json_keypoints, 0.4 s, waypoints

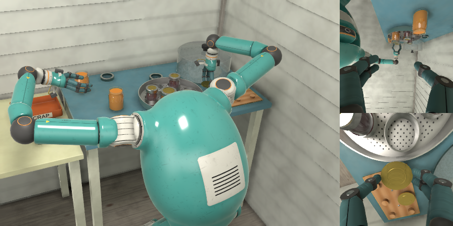R 410 -446 88, 1 0 -100, 91 -42 1, 65, tips 0 -42 145, 12 41 146, -12 41 147. L 465 211 249, -9 -93 -34, 99 -10 0, 77, tips 0 48 145, 12 -46 146, -12 -47 146. Base. Camera -896 763 1058, 67 -50 -55, -57 -82 5
{"right": {"points": [409.0, -445.7, 208.2, 372.0, -427.6, 87.8, 449.0, -463.6, 88.7], "thumb": [0.0, -41.6, 145.0], "index": [11.5, 40.5, 146.3], "middle": [-11.5, 40.5, 146.5]}, "left": {"points": [476.0, 323.2, 289.8, 512.9, 206.2, 248.4, 416.4, 215.9, 248.7], "thumb": [0.0, 47.9, 145.0], "index": [11.5, -45.9, 146.1], "middle": [-11.5, -46.6, 146.5]}, "base": [0.0, 0.0, 0.000]}

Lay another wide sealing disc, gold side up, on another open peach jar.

{"right": {"points": [446.1, -335.1, 243.6, 406.5, -342.5, 123.3, 487.3, -328.0, 123.8], "thumb": [0.0, -39.8, 144.9], "index": [11.5, 38.8, 146.3], "middle": [-11.5, 38.9, 146.5]}, "left": {"points": [476.6, 323.2, 289.4, 513.9, 206.2, 248.1, 416.6, 215.9, 248.4], "thumb": [0.0, 48.6, 145.3], "index": [11.5, -46.2, 146.1], "middle": [-11.5, -47.5, 146.3]}, "base": [0.1, 0.0, 0.000]}
